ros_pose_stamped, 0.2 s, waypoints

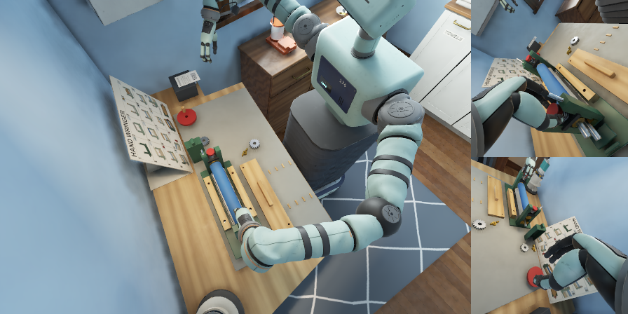R 451 -307 315, 0 0 -100, 77 64 0, 35, tips 13 15 104, 18 63 106, 3 63 105. L 601 275 184, 7 1 -100, 1 100 1, 21, tips 13 -22 105, 18 -55 105, 3 -57 105. Base. Camera 642 394 875, -14 -43 -89, -91 42 -6
right_pose: {position: {x: 0.4511, y: -0.3068, z: 0.3148}, orientation: {x: 0.423, y: 0.906, z: -0.002, w: 0.001}}
right_gripper: {position: 0.0351}
right_thumb: {thumb_x: 0.0129, thumb_y: 0.0154, thumb_z: 0.1045}
right_index: {index_x: 0.0181, index_y: 0.0634, index_z: 0.1056}
right_middle: {middle_x: 0.0034, middle_y: 0.0629, middle_z: 0.1053}
left_pose: {position: {x: 0.6005, y: 0.2750, z: 0.1843}, orientation: {x: 0.003, y: 0.999, z: 0.005, w: 0.037}}
left_gripper: {position: 0.0213}
left_thumb: {thumb_x: 0.0134, thumb_y: -0.0218, thumb_z: 0.1046}
left_index: {index_x: 0.0182, index_y: -0.0547, index_z: 0.1052}
left_middle: {middle_x: 0.0028, middle_y: -0.0567, middle_z: 0.1053}
base: {forward: 0.0000, left: 0.0000, turn_left: 0.000}

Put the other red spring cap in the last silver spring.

right_pose: {position: {x: 0.4516, y: -0.3065, z: 0.3145}, orientation: {x: 0.419, y: 0.908, z: 0.000, w: 0.000}}
right_gripper: {position: 0.0361}
right_thumb: {thumb_x: 0.0130, thumb_y: 0.0155, thumb_z: 0.1045}
right_index: {index_x: 0.0181, index_y: 0.0637, index_z: 0.1056}
right_middle: {middle_x: 0.0034, middle_y: 0.0630, middle_z: 0.1053}
left_pose: {position: {x: 0.6007, y: 0.2752, z: 0.1837}, orientation: {x: 0.003, y: 0.999, z: 0.005, w: 0.037}}
left_gripper: {position: 0.0262}
left_thumb: {thumb_x: 0.0134, thumb_y: -0.0190, thumb_z: 0.1048}
left_index: {index_x: 0.0185, index_y: -0.0579, index_z: 0.1052}
left_middle: {middle_x: 0.0026, middle_y: -0.0603, middle_z: 0.1054}
base: {forward: 0.0001, left: -0.0002, turn_left: -0.001}
